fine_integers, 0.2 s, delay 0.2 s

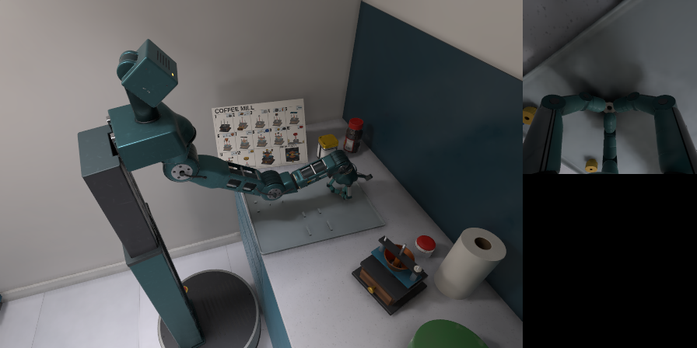R 679 -89 8, 0 0 -100, -96 -29 0, 14, tips 0 -16 136, 13 7 136, -13 8 136. Base. Camera 1 -770 991, 30 67 -68, 89 -45 -4
67893,-8917,762,25163,-18728,13,1397,0,-1599,13613,1272,735,13596,-1313,758,13607,0,0,0

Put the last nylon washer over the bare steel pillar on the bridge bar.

66694,-12879,6511,24341,-19819,121,0,0,-1372,13478,916,460,13404,-866,488,13398,12,0,4
